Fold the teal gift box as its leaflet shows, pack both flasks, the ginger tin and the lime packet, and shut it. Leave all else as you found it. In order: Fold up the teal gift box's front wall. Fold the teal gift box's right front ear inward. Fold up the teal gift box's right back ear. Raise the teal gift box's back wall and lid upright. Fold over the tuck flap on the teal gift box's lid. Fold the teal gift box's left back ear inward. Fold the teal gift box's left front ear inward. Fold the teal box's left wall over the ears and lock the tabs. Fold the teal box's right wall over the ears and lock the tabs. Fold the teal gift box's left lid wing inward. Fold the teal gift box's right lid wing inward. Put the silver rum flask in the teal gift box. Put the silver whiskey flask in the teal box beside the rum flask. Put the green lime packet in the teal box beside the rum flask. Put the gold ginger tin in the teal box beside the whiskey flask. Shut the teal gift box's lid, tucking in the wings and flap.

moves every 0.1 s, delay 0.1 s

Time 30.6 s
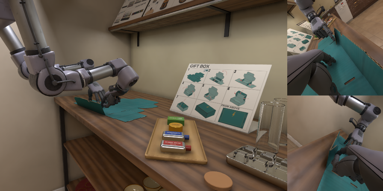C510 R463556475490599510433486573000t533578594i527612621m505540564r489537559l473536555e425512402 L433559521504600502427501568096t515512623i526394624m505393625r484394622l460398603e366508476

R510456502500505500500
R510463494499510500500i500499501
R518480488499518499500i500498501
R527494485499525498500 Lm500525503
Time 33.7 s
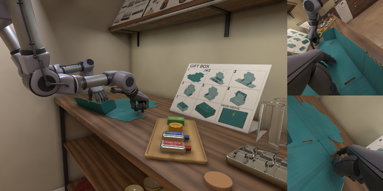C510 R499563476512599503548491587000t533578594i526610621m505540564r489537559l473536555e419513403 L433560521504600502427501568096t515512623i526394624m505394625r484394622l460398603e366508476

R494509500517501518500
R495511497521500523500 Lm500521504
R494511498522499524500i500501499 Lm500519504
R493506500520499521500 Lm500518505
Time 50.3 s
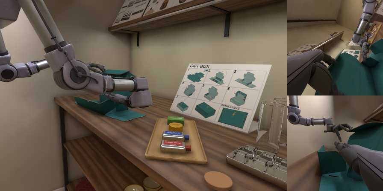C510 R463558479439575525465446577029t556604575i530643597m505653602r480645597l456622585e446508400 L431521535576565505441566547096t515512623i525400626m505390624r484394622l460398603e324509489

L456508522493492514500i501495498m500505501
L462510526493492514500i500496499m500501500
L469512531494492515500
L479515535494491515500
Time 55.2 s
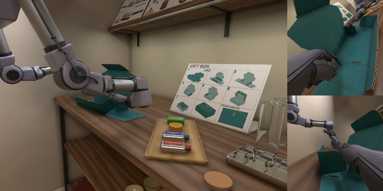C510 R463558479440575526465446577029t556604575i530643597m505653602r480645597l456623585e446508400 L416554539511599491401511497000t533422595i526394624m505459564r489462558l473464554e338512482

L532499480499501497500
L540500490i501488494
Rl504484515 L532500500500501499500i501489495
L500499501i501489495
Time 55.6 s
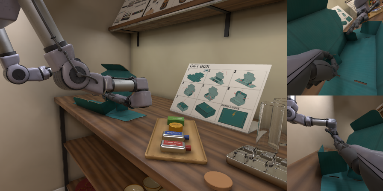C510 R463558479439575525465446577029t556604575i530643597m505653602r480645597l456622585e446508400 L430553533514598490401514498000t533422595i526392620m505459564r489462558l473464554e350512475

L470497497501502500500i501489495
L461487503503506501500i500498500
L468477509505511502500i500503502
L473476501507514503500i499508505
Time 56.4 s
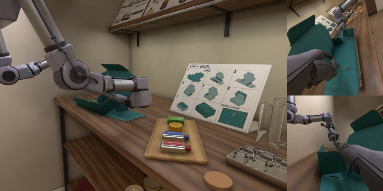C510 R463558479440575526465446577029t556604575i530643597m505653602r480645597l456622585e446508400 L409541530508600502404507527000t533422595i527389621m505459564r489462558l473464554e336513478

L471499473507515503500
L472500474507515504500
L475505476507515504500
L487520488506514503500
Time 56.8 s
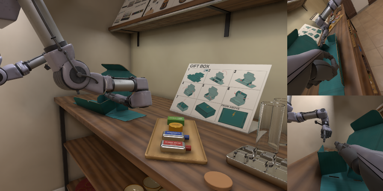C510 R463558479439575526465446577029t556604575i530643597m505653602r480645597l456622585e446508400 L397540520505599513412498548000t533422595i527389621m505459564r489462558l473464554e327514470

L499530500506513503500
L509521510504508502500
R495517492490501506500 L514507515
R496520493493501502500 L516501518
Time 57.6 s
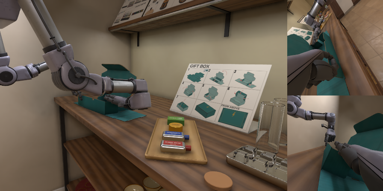C510 R465561480449579534459442571029t556604575i530643597m505653602r480645597l455624583e445509399 L401550530504598519421492561000t533422595i527389621m505459564r489462558l473464554e335514474

R498523496499500497500 L491514531494502499500
R497521495496500500500l504481517 L512508526493503498500
Rt501500500 L530502515492503498500
R494520492492501503500 L539496501492503498500
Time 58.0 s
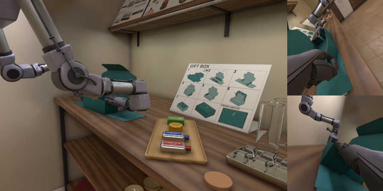C510 R466563481455579541455440566029t555604574i530643597m505653602r480645597l456621586e445509399 L402554542506599510423499564000t533422595i526391622m505459564r489462558l473464554e333510489

R494520492 L536493488493503499500
Rt502499501l504485513 L528496474493503499500
Rt502499501 L519500466493503499500
Rt502499501 L507502460493503499500i500497499
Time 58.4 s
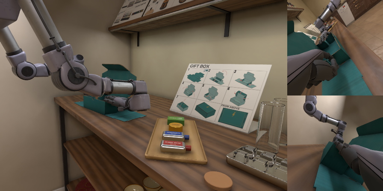C510 R466563481455579541455440566029t557604574i530643597m505653602r480645597l456621587e445509399 L417552535509600498427507567000t533422595i526393622m505459564r489462558l473464554e349508491

Rl503486513 L497504463493502498500i500496499
L495503488495497499500
Rl503486513 L497501514498492500500i500498499
Rt501499501l503486513 L494497526500489500500i500499499
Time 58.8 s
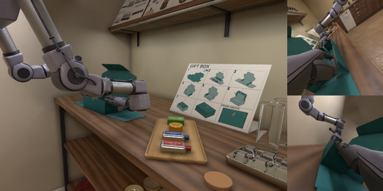C510 R466563481455580541455441567029t556604574i530643597m505653602r480645597l456622585e445509399 L418552526510599491426514566000t533422595i527389621m505459564r489462558l473464554e349510484

L488492523500489500500
L486483516500489500500i500501500
Rl504486513 L485478511500488500500
L474487513501482501500
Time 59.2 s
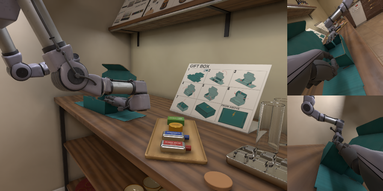C510 R466563481455579541455440567029t555604574i530643597m505653602r480645597l456622586e445509398 L415547536512599493416514552000t533422595i527389621m505459564r489462558l473464554e343509491

L465498518502476501500
L461504519503473502500
L462504520503473502500
Rl503486512 L464504519503474502500
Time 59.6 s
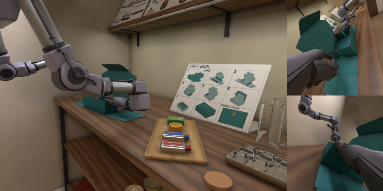C510 R466563481455579541455440566029t555604574i530643597m505653602r480645597l456622586e445509399 L401545545511599500403510520000t533422595i526390621m505459564r489462558l473464554e324509490

L465506519503473502500
Rl503487512 L469512516503473501500
Rt501498501l503486512 L474520512503473501500
L482532503504474502500
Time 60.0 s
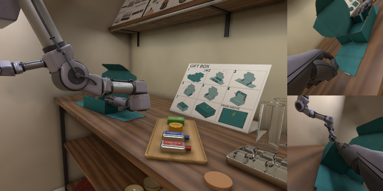C510 R466563481454579540455440567029t555604574i530643597m505653602r480645597l456621586e445509399 L388548554507599507402509480000t533422595i526390621m505459564r489462558l473464554e307505487

Rl503486512 L490539496503476503500
Rl503487512 L495533494502486502500
L497522496501495501500
L498511498
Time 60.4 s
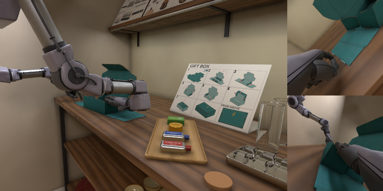C510 R466563481454580540455441567029t553604574i530643597m505653602r480645597l456620587e445509399 L384561554503599512411508455000t533422595i526390621m505459564r489462558l473464554e311510474

Rt504499501l503487512
Rl503488512
L497503497
Rt503498501l503488512 L498503495
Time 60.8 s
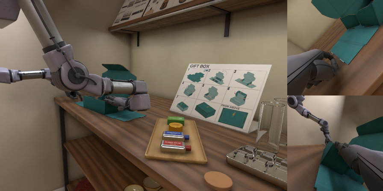C510 R466563481454579540455441567029t555604575i530643597m505653602r480645597l456622585e445509399 L385563554503599512412508454000t533422595i526390621m505459564r489462558l473464554e312510473

L504502489i500501501
L508503483498500499500
Rt503499501 L505506487489500491500
Rt502499501 L499509493480500482500
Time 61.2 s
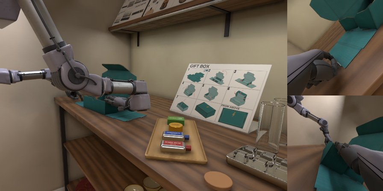C510 R466563481454579540455441567029t555604574i530643597m505653602r480645597l456622585e445509399 L387563551506599511412510453000t533422595i526392622m505459564r489462558l473464554e314511470

Rt502499500 L498511494476502478500
Rt503498500 L499510493476502478500i500497499
Rt502499501 L501504492478502480500
Rl503487513 L503498491480502481500
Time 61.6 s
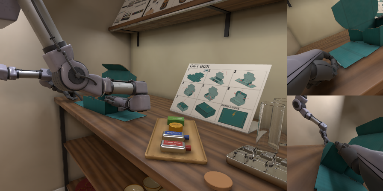C510 R466563481454579541456440566029t555604574i530643597m505653602r480645597l456623585e446509398 L387565550536591479418520447000t533422595i526391622m505459564r489462558l473464554e303505483

L506491490482502482500
Rt504498501 L507485490484502484500i500499499
Rl504486513 L509480488489501490500i500499499
L513478484495501496500
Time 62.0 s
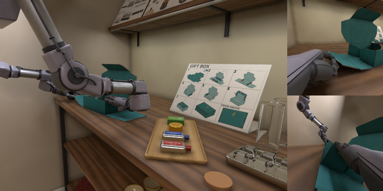C510 R466563481455579541455440567029t555604574i530643597m505653602r480645597l456623584e445509398 L391560545556571458423526442000t533422595i526390621m505459564r489462558l473464554e302501492

L516475480501501502500
L516473480507503505500
Rl503487512 L511480490511512504500
L508487500513521502500
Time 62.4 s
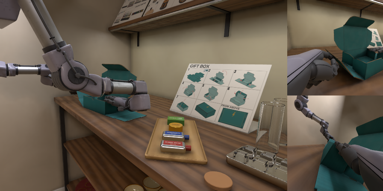C510 R466563481454579540455441567029t555604574i530643597m505653602r480645597l456621586e445509399 L398549538552575459420527447000t533422595i527389621m505459564r489462558l473464554e300502487

L508489505514526501500i500500501
L508490504514527501500
L510491503514527501500
L512491502514526501500i500501500
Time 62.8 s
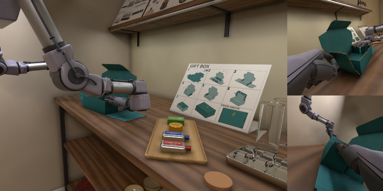C510 R466563481454579540455441567029t556604574i530643597m505653602r480645597l456621586e445509399 L402544540536584459407533486000t533422595i527389622m505459564r489462558l473464554e309503496

L514490502514527501500i500501500
L513491501513524502500
Rt503498500l503488512 L508495500508514502500i500498499
hold
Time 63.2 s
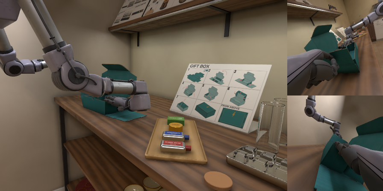C510 R466563481454579540455441567029t556604574i530643597m505653602r480645597l456621586e445509399 L408540542521592467409531527000t533422595i526392622m505459564r489462558l473464554e326504502

Rl503488512 Li500497499
Rt503499501 Li500497499
Rt505498501 Li500499500
Rt503499501 Lt499508509i500501500m500502505r500501502
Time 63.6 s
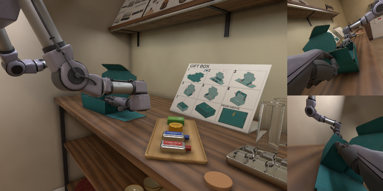C510 R466563481455579540455441567029t554604574i530643597m505653602r480645597l456623585e445509399 L408540542520592467409530528000t533422595i526390622m505459564r489462558l473464554e328504503

Rt505498501l503486513 Lt496530525i500502502m500498527r501503517l501503507
Lt490567530i500503502m500470553r500488548l501501530
Rt505497501 Lt486574519i499506503m500447551r497456559l496475551
Rt504498501 Lt487554504i500502501m500440529r495432541l488441542
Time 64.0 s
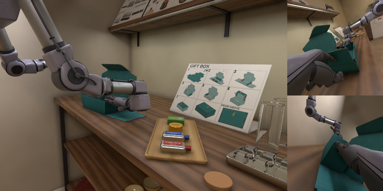C510 R466563481455579540455440567029t556604574i530643597m505653602r480645597l456622586e445509399 L408540542520592467409530528034t527469626i526394624m505446609r489461596l475468576e328504503

Rt504498501 Lt491530496m500462507r495446513l488441517
Lm500482499l492463497
Rt504498501l503488512 Li500498499m500494499r499490498l496484494
Li500497499l498492497
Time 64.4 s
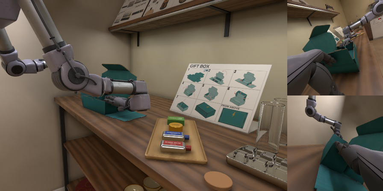C510 R466563481455579540455441567029t556604574i530643597m505653602r480645597l456621586e445509399 L408540542520592467409530528096t515511623i526396625m505395625r484397622l462404606e328504503

Ll499496498
Rt505497501
Rt504498501 L500500497501501499500t500494501i500501500m500503500r500502500l500501501
L509496488506505498500t500490501i500504500m500506500r500505500l501502501
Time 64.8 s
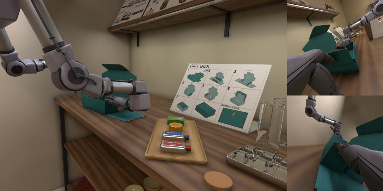C510 R466563481455579540455440567029t556604574i530643597m505653602r480645597l456623585e445509399 L408540542520592467409530528096t515512623i526395625m505394625r484394622l461400604e328504503

L519493479511509497500i499506500m500506500r500505500l501504502
L520492475513511497500t500494500i499505500m500506500r500505500l500502501
L516493476513511497500t500494500i499505500m500506500r500505500l500501501
L513496476513511496500t500493500i499505500m500506500r500505500l501503501
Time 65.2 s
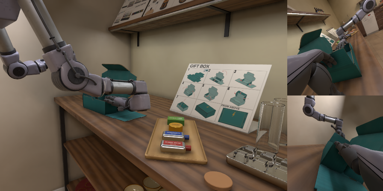C510 R466563481455579540455441567029t556604574i530643597m505653602r480645597l456623585e445509399 L416537535521596480415528544082t515501624i525405626m505402625r484400622l461403606e334507497

L512500477513511496500t500493500i500504499m500506500r500505500l501504502
Rt503498500 L510505479510510498500t500493500i500503499m500506500r500505500l501505502
L508508481506510499500t500494500i500504500m500505500r500505500l501505502
L508511485505510499500t500495500i499505500m500505500r500505500
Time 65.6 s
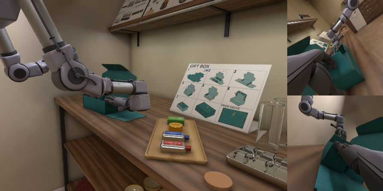C510 R466563481455579540455440567029t555604574i530643597m505653602r480645597l456623585e445509398 L421537527524597493424523561063t515492624i524417625m505410625r485407622l463409608e342510487

Rt504498501 L509513488504509500500t500495500i499505500m500505500r500505500l501505501
Rt505498501l503486513 L507514491503505500500i500504500m500505500r500505500l501504500
L504514492500502501500t500496500i500504501m500505500r500505500l501503500
Rt504498501 L504514492495500505500t500497500i500503501m500505500r500505500l501503499
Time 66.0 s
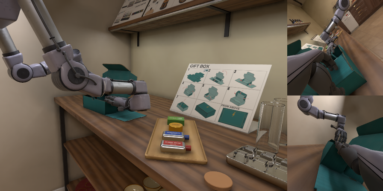C510 R466563481455579541455441567029t555604574i530643597m505653602r480645597l456622585e445509399 L426541523525597495431521570051t515487624i523426624m505417625r486413622l464416610e350511483

L506513492491500510500t500496500i500502501m500505500r500505500l501503500
L505513494489500512500i500502501m500505500r500505500l501504500
L502513497489500511500t500497500i500503500m500504500r500505500l501505500
L500514499493500508500t500501500i500504500m500504500r500505500
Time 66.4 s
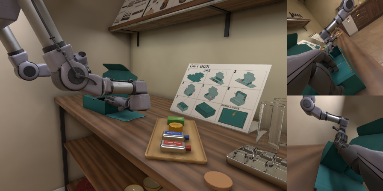C510 R466563481455579541455440567029t555604574i530643597m505653602r480645597l456621586e445509398 L428545521513598482429521567041t515483624i522431625m505423625r486420622l465421610e357509484

Rt502499501 L500515498i500499500m500504500r500505500l501504500
L499514498500499502500m500504500r500505500l501504500
Rt503498501 L497512499501499502500m500504500r500505500l501504500
L497510499502500503500t500492499i500503499m500501500r501506500l501506500
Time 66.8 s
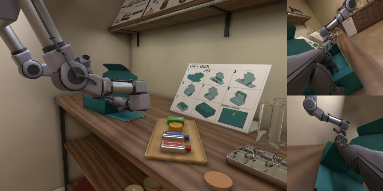C510 R466563481455579541455440567029t556604574i530643597m505653602r480645597l456622586e445509398 L429549521508597479428520566041t515485624i522431625m505427625r487426622l466426609e361507486

L496509499503500504500i500504500r501507500l501506500
Rl503488511 L496509499503500504500t500492500m500501500l501505500
Rt502499501 L496510499503501504500i500504500r500501500l501503500
L496510499503501504500t500493500i500504500m500502500r500501500l501503500
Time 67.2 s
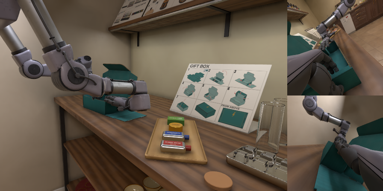C510 R466563481455579540455440567029t555604574i530643597m505653602r480645597l456621586e445509398 L428552522503598483428514567035t515481624i522434625m505428625r487432622l468433609e362507485

L496509499503500504500t500492499i500505499m500503500r500501500l501503500
Rt502499501 L496508499502500503500t501491499i500506499m500504500l501503500
L496508499502500502500t501490498i500506498r500502500
Rt503498501 L496508499502500502500t501489498i500506499m500503499l500502500
